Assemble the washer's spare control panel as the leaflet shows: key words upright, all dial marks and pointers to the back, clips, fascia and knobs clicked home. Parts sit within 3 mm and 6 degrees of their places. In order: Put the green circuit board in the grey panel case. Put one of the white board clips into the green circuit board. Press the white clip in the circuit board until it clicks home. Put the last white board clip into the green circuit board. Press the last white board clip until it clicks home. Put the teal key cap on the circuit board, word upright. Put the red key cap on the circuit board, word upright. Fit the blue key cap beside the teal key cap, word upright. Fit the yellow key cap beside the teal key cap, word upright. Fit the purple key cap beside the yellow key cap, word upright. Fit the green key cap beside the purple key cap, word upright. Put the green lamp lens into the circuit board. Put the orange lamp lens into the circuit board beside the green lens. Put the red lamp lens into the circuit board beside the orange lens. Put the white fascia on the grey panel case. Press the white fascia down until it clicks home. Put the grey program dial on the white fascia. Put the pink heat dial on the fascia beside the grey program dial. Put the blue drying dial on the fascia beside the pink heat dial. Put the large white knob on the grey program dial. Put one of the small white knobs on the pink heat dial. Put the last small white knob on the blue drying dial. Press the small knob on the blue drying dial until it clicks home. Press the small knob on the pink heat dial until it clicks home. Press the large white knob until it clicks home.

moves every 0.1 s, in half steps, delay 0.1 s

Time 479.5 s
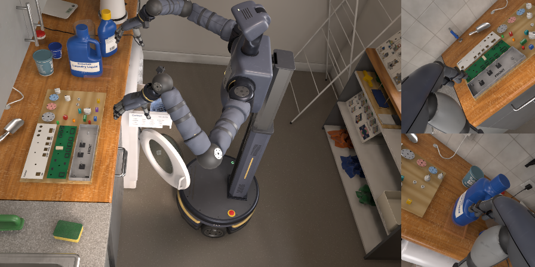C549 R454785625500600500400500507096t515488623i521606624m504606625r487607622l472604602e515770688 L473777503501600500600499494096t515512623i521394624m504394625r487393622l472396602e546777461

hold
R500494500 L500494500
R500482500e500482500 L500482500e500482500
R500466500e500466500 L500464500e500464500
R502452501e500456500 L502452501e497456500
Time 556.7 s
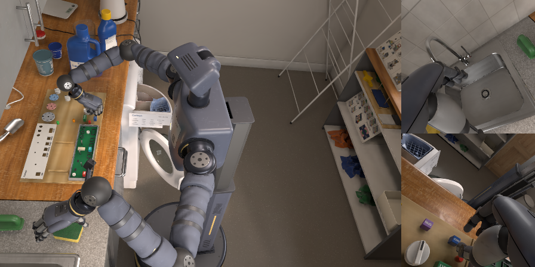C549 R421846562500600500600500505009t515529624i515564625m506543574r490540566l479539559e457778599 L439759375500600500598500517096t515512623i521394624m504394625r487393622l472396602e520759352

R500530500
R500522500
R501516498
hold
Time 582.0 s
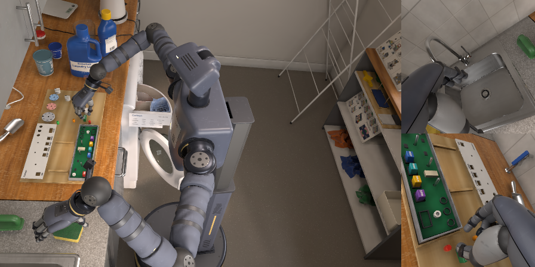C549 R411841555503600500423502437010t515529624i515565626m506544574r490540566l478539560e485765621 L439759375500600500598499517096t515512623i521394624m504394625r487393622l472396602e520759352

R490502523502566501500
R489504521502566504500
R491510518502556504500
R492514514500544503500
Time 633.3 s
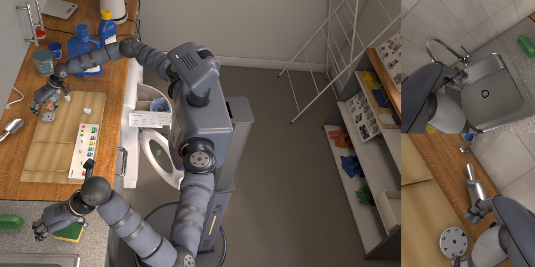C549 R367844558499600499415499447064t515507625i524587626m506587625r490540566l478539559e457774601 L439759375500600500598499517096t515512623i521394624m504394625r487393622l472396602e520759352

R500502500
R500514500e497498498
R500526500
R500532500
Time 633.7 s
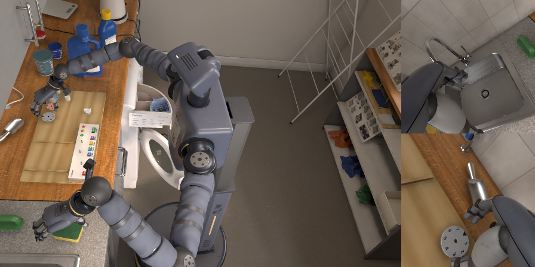C549 R367847558499600499415499447065t515507625i524587626m506587625r490540566l478539559e457774600 L439759375500600500598500517096t515512623i521394624m504394625r487393622l472396602e520759352

R501534498
R500526500
R502516501
R500508500
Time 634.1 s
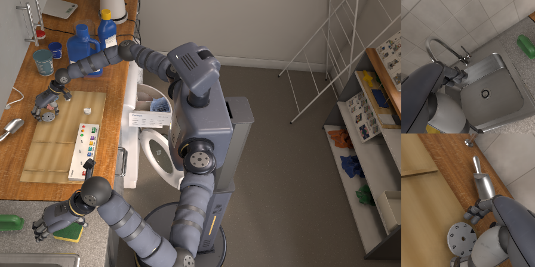C549 R367853558499600499415499447065t515507625i524587626m506587625r490540566l478539559e456777599 L439759375500600500598500517096t515512623i521394624m504394625r487393622l472396602e520759352

R500502500
hold
Rt500502500i500497500m500496500
Rt500509500i500496500m500495500
Rm500495500
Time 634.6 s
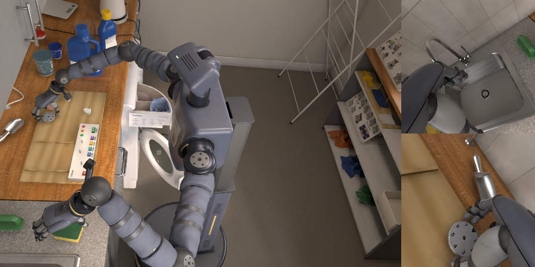C549 R367853558499600499415499447063t515507625i524585626m506585625r490540566l478539559e456777598 L439759375500600500598499517096t515512623i521394624m504394625r487393622l472396602e520759352

Rt500503500i500496500m500495500
Rt500502500i500495500m500496500
hold
Rt500504499i500500499r500500499
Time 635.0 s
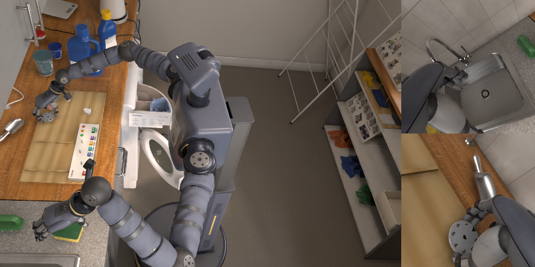C549 R367853558499600499415499447052t515513625i524580626m506579626r490540566l478539559e456777598 L439759375500600500598499517096t515512623i521394624m504394625r487393622l472396602e520759352

Rt500506499m500499499r500500497l501501498
Rt500507499i499499500m500497499
R500494500i499497500r500500497l501500497
R500490500i499496500r500500497l500500498
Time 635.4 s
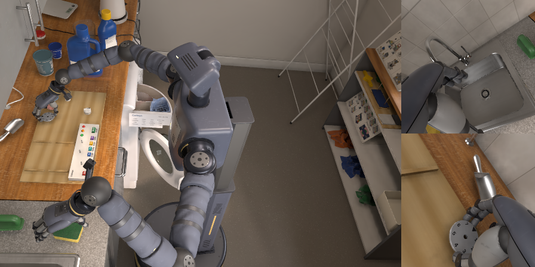C549 R367853558499600499415499447051t515515624i524582625m506580625r490540564l479540557e456777599 L439759375500600500598499517096t515512623i521394624m504394625r487393622l472396602e520759352

R500492500i500496500l500500498
Rr500501497l500501498
hold
hold
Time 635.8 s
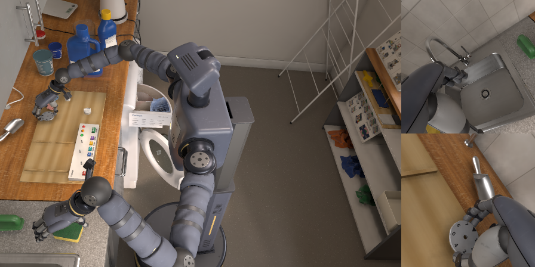C549 R367852558499600499415499447050t515515624i524581625m506579625r490541560l479540555e456777599 L439759375500600500598499517096t515512623i521394624m504394625r487393622l472396602e520759352

R500478500
R502458497
R515452481
R532458462
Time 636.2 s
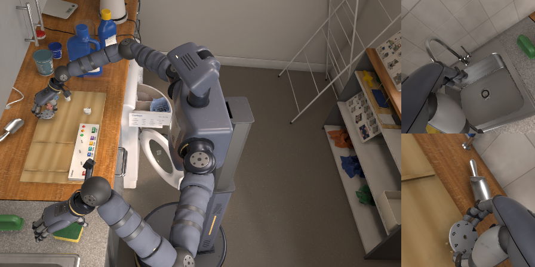C549 R368845556499600499415499447050t515515624i524581625m506579625r490541560l479540554e458773601 L439759375501600500598499517096t515512623i521394624m504394625r487393622l472396602e520759352

R546468444
R554482433e512482514
R559492427e505488506
R561494421500502500500e502496501
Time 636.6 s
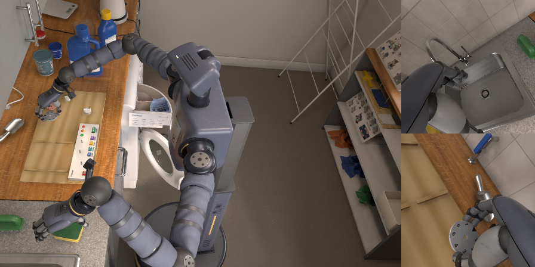C549 R379840543499600500415499447050t515515624i524581625m506579625r490541560l479540554e460770604 L439759375501600500598499517096t515512623i521394624m504394625r487393622l472396602e520759352

R565498416e497500498
R568500416
R566500417498500499500
R565500416
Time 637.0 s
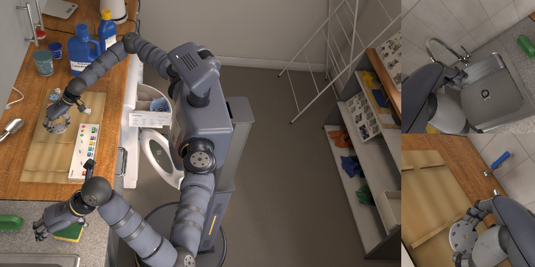C549 R391840527498600500415498447050t515515624i524581625m506579625r490541560l479540554e458771602 L439759375500600500598499517096t515512623i521394624m504394625r487393622l472396602e520759352

R565502416498502499500
R566500417
R563500422e474518465
R557502426e470516457
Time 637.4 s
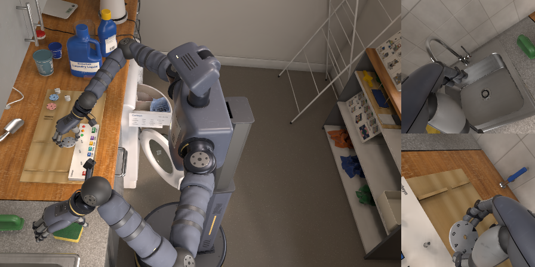C549 R406840509499600499414498448050t515515624i524581625m506579625r490541560l479540554e454776596 L439759375500600500598499517096t515512623i521394624m504394625r487393622l472396602e520759352

R553506432e471520455
R549508439
R537512455
R526516470500502500500
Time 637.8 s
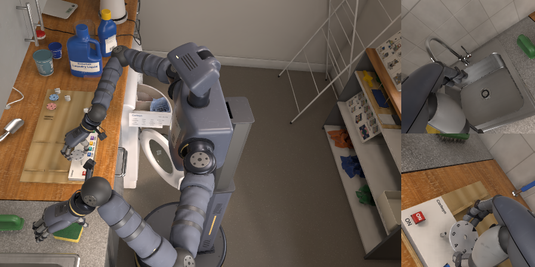C549 R417841495499600499414498448050t515515624i524581625m506579625r490541560l479540554e449781587 L439759375500600500598499517096t515512623i521394624m504394625r487393622l472396602e520759352

R514514485
hold
hold
hold
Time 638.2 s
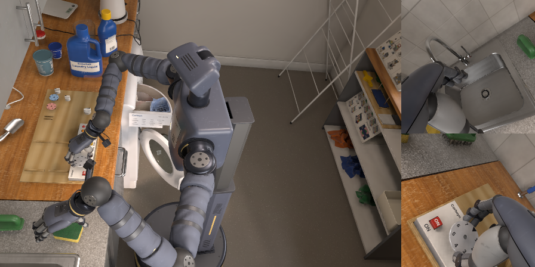C549 R419843492499600499414498449050t515515624i524581625m506579625r490541560l479540554e448782585 L439759375500600500598500517096t515512623i521394624m504394625r487393622l472396602e520759352

R498502499
R498506499
R500512500
R500514500
R500514500
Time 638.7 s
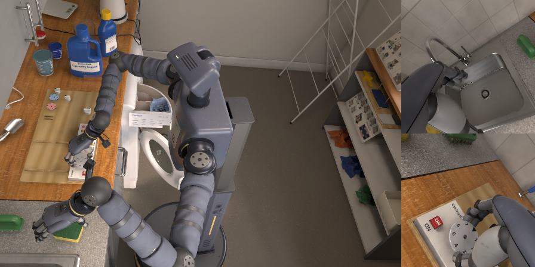C549 R419845492499600499414498449050t515515624i524581625m506579625r490541560l479540554e448784585 L439759375500600500598499517096t515512623i521394624m504394625r487393622l472396602e520759352

R502512501
R502508501
hold
hold
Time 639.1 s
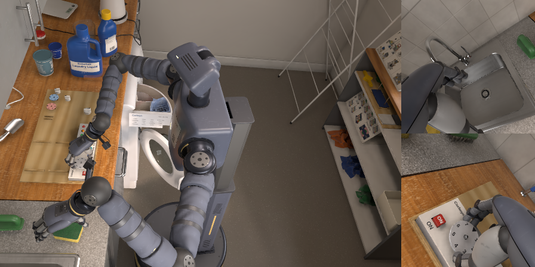C549 R419847492499600499414498449050t515515624i524581625m506579625r490541560l479540554e448784585 L439759375500600500598500517096t515512623i521394624m504394625r487393622l472396602e520759352

Rt501503500i500499500m500498500
Rt501500500i500499500m500499500
Rt500498500i500502500m500502500
Rt500497500i500503500m500503500
Rt500496500i500504500m500504500
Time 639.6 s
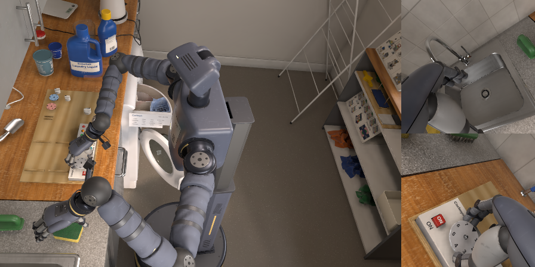C549 R419847492499600499414498449052t515514624i524582626m506580625r490541560l479540554e448784585 L439759375500600500598499517096t515512623i521394624m504394625r487393622l472396602e520759352

Rt500493500i500504500m500505500r500500502l500500501
Rt500492500l500500502
Rt500492500
Rt500493500r500500502l500500502
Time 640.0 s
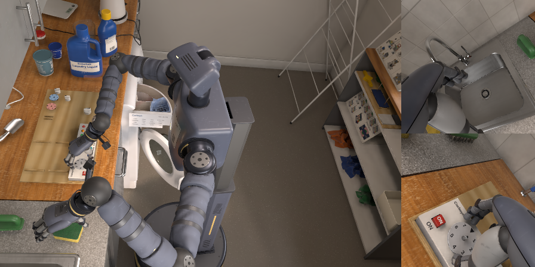C549 R419847492499600499414498449062t515509624i524586626m506586625r490541561l478540556e448784585 L439759375500600500598499517096t515512623i521394624m504394625r487393622l472396602e520759352

Rr500500502
R502500501r500500502l500500502
R502498501r500500502
R500490500t501500500r500500502
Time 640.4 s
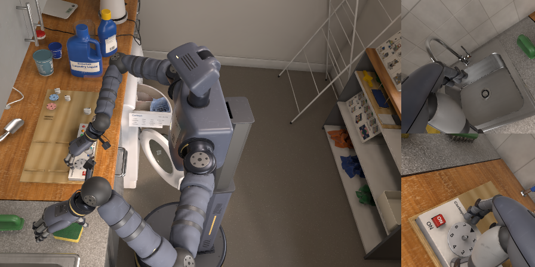C549 R419847492499600499414499449067t515504624i524586626m506586625r490541564l478540558e448784585 L439759375500600500598499517096t515512623i521394624m504394625r487393622l472396602e520759352

R500478500t500503500
R500470500r500499501l501499501
R500468500t500503500
R499474502e494480501
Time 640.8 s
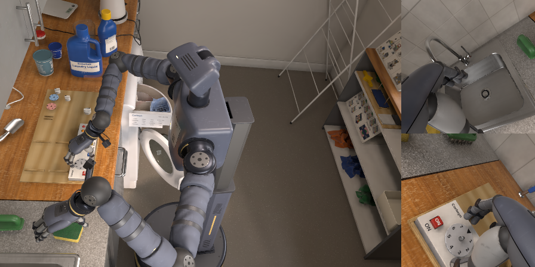C549 R419842492499600499414498449065t515506624i524586626m506586625r490540565l478540559e448782585 L439759375500600500598499517096t515512623i521394624m504394625r487393622l472396602e520759352

R500488500
Rl500500501
hold
hold
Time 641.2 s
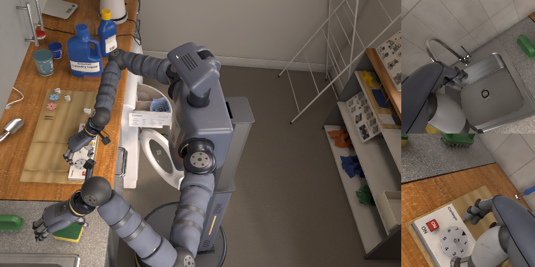C549 R419840492499600499414498449064t515507624i524586626m506586625r490540566l479539560e447780585 L439759375500600500598499517096t515512623i521394624m504394625r487393622l472396602e520759352

Rt500499500i499501500
Rt500495501i498506501m499490498
Rt500488500i495513500m499467479
Rt500484499i494516498m499460461
Rt500486498i493513497m500471458
Ri498507498
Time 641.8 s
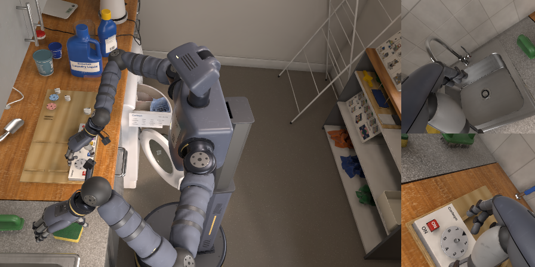C549 R419840492499600499414498449066t515494624i518601625m505549596r490540566l479539560e447780585 L439759375500600500598499517096t515512623i521394624m504394625r487393622l472396602e520759352

Ri498503499m501498486
Rm501500493
hold
hold
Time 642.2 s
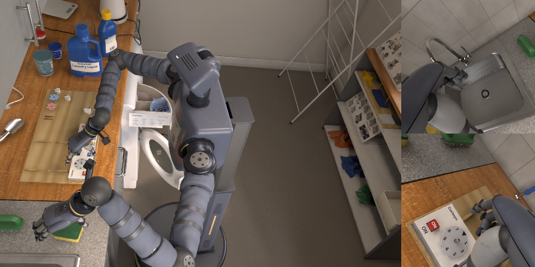C549 R419840492499600499414498449072t515488623i515606623m506544574r490540566l479539560e447780585 L439759375500600500598499517096t515512623i521394624m504394625r487393622l472396602e520759352

hold
hold
R486500522t500512501i500486502
R470500545501496498500t500516500i499481497
R456500570501492498500t500516497i500483496
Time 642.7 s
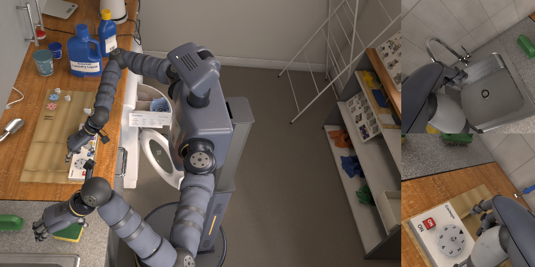C549 R415840498499600499415499447051t515501624i515589623m506544574r490540566l479539560e449779589 L439759375500600500598499517096t515512623i521394624m504394625r487393622l472396602e520759352

R447500585500492500500t500512490i500487485
R441500593500492500500t501512484i501490486
R441500593500490500500t501508488i500497493e535466547
R441502593500490500500t500506492i500498496e531468539
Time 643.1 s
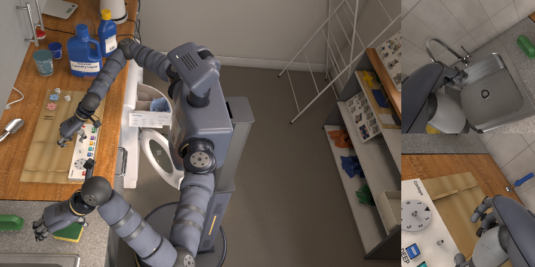C549 R404840516500600500418499442032t516514610i516578609m506544574r490540566l479539560e457773601 L439758375500600500598500517096t515512623i521394624m504394625r487393622l472396602e520759352

R441500593500490500500t499502500i500499500l500500499e527474531
R441500593500490500500t499503500i500496498m500500497r500501498l500500497
R441502593500490500500t500500499i500499500m500499500r500501500l501500500
R441502593500490500500t500503498i500498499m500500499r500500499l501500499
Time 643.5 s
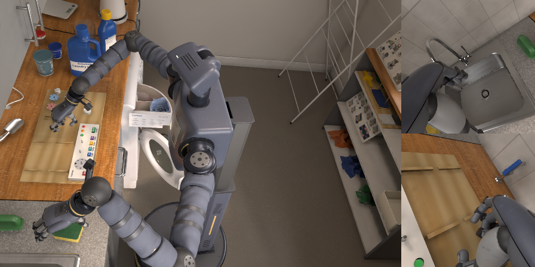C549 R391840536500600499423500436028t516517608i516576609m506544573r490541565l479539558e462768606 L439759375500600500598499517096t515512623i521394624m504394625r487393622l472396602e520759352

R441500593500490500500i500498500m500500497r500500497l500500498
R442500592500490500500t500498500i500502500m500500501r500500501l500500501
R443502590500490500500t500498500i500502499
R447506585503490500500r500500502l500500502
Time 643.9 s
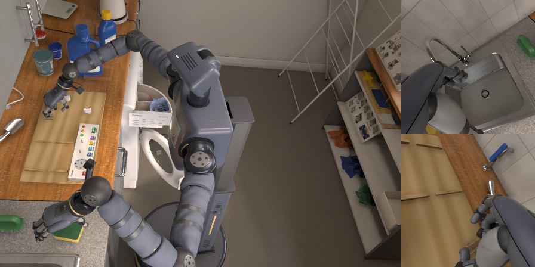C549 R376841559500600499428500430029t516516607i516577608m506543574r490540566l479539559e463770606 L439759375500600500598500517096t515512623i521394624m504394625r487393622l472396602e520759352

R451508581502492501500r500500501l500500501
R455510571502492501500
R460516562502494501500e469514468
R473524542500496500500
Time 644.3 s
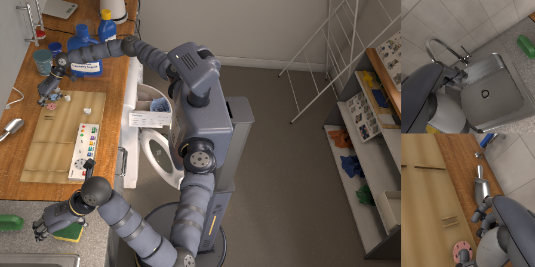C549 R368843572500600500432500427029t516516607i516578607m506543574r490540566l479539560e458774601 L439759375500600500598500517096t515512623i521394624m504394625r487393622l472396602e520759352

R485528526
R494520511502498501500
hold
hold
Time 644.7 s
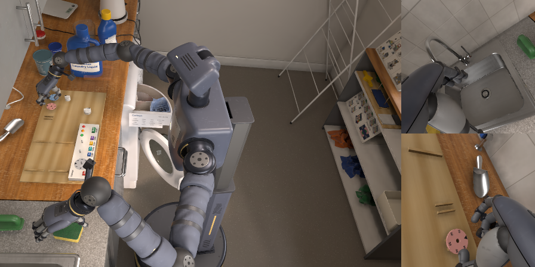C549 R366847575500600500433500426029t516516607i516578607m506543574r490540566l479539560e455777597 L439759375500600500598499517096t515512623i521394624m504394625r487393622l472396602e520759352

hold
hold
hold
R499514502
R498528503
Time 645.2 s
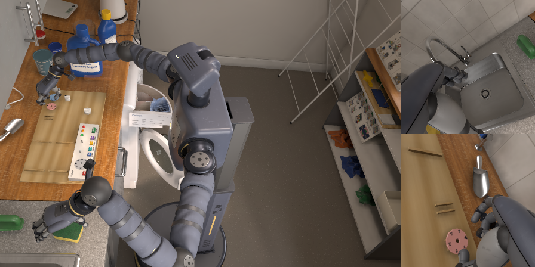C549 R366847575500600500433500426029t516516607i516578607m506543574r490540566l479539560e455777597 L439759375500600500598499517096t515512623i521394624m504394625r487393622l472396602e520759352

R499534502
R500532500
R500526500
R501518498
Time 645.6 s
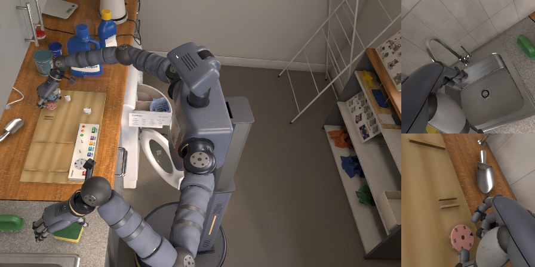C549 R365854576500600500433500426029t516516607i516578607m506543574r490540566l479539560e454781594 L439759375500600500598499517096t515512623i521394624m504394625r487393622l472396602e520759352

R501508498
hold
hold
Rt501503499i501495500
hold
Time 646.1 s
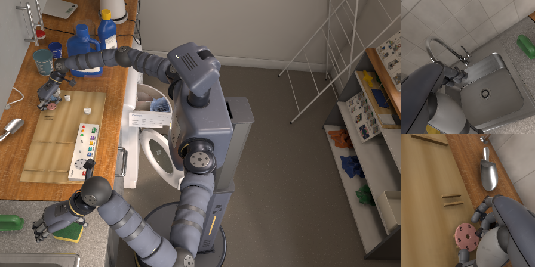C549 R366856575500600500433500426028t516517607i516577607m506543574r490540566l479539560e454782594 L439759375500600500598499517096t515512623i521394624m504394625r487393622l472396602e520759352

Rt501506499i500495500
Ri500496500
Rt500499500i500499500
Rt500501500i501497499m500500498r500500498l500500499
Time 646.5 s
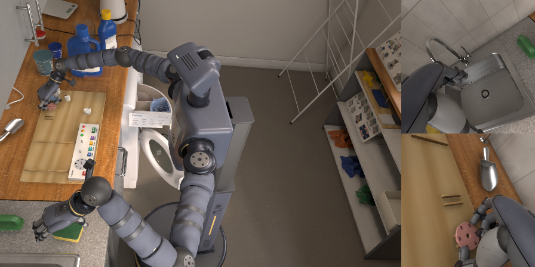C549 R366856575500600500433500426024t517520606i516573608m506543574r490540566l479539560e454782594 L439759375500600500598500517096t515512623i521394624m504394625r487393622l472396602e520759352

Rt500503499i501496498m500500497r500500497l501500497
Rm500500497
R500498500i500496499m500500497r500500497
R500492500m500500497r500500497l500500498
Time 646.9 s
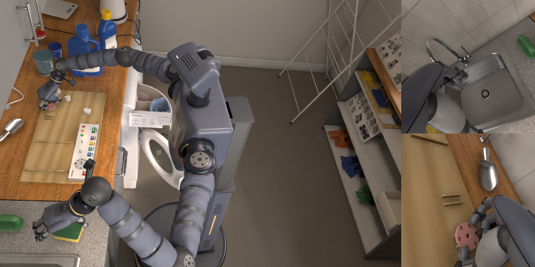C549 R366856575500600500433500426024t517520607i517573607m507543571r490540563l479539557e454782594 L439759375500600500598499517096t515512623i521394624m504394625r487393622l472396602e520759352

R500490500t499501500i500497500m500500497l500500498
Rr500501498l500501498
hold
hold
